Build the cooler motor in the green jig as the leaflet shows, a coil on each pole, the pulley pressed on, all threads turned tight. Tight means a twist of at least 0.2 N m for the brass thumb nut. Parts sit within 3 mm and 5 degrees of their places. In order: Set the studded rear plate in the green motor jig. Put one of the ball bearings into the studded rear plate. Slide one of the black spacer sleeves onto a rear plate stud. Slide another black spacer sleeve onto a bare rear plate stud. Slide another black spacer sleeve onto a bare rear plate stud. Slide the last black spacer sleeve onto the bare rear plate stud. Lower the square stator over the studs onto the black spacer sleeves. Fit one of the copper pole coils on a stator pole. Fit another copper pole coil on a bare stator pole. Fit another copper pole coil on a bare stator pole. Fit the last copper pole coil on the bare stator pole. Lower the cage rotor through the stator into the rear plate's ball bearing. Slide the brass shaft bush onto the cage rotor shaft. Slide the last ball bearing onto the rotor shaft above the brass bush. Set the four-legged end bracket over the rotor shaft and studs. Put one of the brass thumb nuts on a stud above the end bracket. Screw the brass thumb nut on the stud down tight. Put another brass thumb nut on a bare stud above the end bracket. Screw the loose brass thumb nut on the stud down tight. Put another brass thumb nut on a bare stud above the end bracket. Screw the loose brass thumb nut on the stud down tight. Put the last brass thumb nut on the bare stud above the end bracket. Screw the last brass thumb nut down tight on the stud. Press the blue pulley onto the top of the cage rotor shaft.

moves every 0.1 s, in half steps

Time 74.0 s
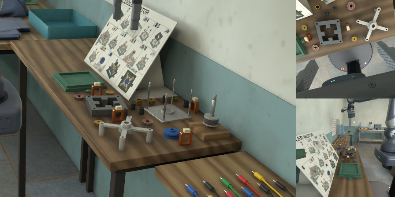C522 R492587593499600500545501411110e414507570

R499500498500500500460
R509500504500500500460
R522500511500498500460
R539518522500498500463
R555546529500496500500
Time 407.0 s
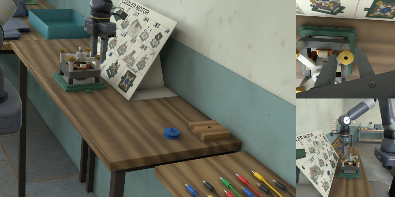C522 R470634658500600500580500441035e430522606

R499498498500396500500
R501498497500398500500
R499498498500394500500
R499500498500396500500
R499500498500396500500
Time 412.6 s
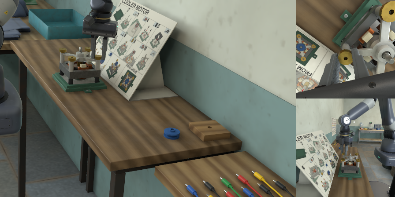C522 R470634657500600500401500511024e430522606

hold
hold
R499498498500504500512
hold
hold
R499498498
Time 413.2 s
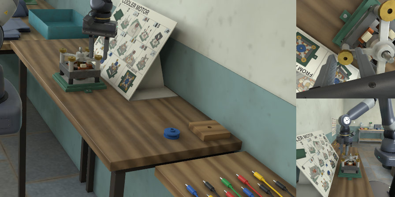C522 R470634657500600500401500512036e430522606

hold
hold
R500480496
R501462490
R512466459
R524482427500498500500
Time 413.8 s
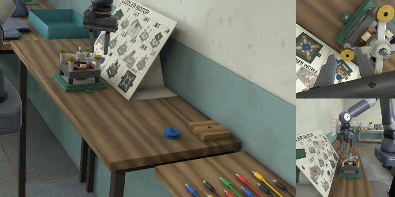C522 R471629654500600500401500512036e429519602

R531496408
R531508403500498500500
R531514403500498500500
R535518401500498500528
R539518405500498500500
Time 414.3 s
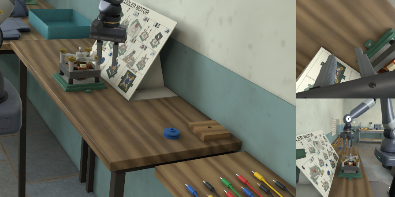C522 R480631628499600501401499511039e431515590

R543518408
R548518410497498499500
R554518416
R561518421500498500500
R567518422500496500500
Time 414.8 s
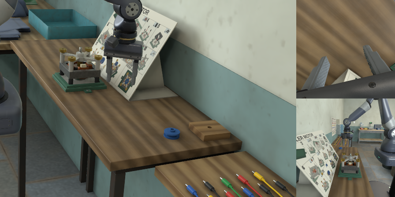C522 R494636605499600501400499509064e440518582

R570518428
R573516433499498498500
R578518434
R579518436499498498500
R580520438
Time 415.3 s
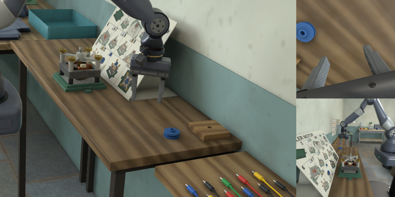C522 R515641587499600501400499506064e454526575

R578522439500498500500
R573526442
R563530452
R539534472
R514532488499500498500
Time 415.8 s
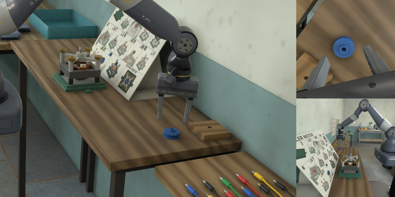C522 R533649574499600501400499506064e468538569

R499518498
hold
hold
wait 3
R498498501
hold
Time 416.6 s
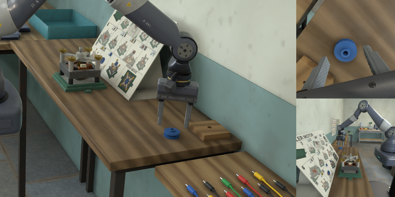C522 R533652574499600501400499505064e468539569

hold
hold
R498518501
R499534503500498500500
R500538500
R500530500
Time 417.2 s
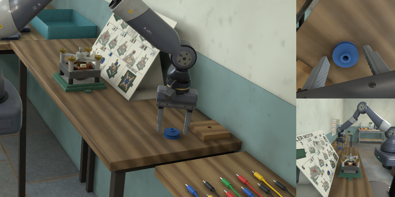C522 R533658574499600501400499505064e471542570

R497516499
R497504499
hold
hold
R500498500500500500460
R500498500500500500460
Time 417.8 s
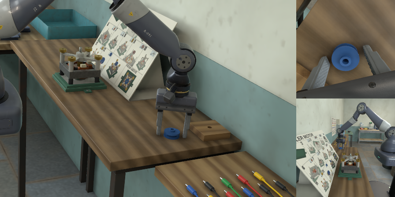C522 R533660574499600501400499505061e472543570

R497500499500500500460
R497498499500500500460
R498498501500500500460
R500498500500500500490
R499496498500500500490
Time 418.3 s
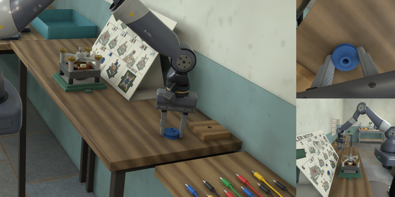C522 R533660575499600500400499505043e472544570

R497480499499500498490
R492462507
R472452529500496500500
R453452551501492502500
R439454568500490500500
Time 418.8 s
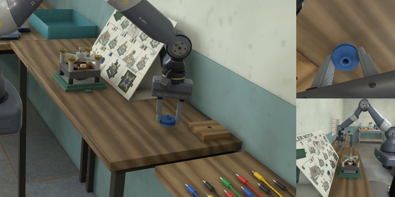C522 R528651580499600500400499502043e465536573

R434460571500488500500
R433466573500488500500
R433468573501488502500
R432468576501486502500
R432468576501486502500
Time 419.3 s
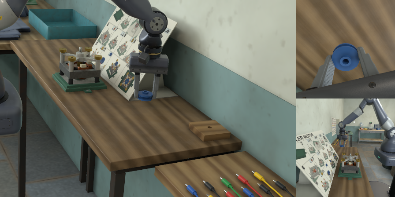C522 R510641600499600500401499490043e451525582

R435470572500486500500
R433472573502486499500
R431472574503486501500
R433472573501488502500
R433470573501486502500
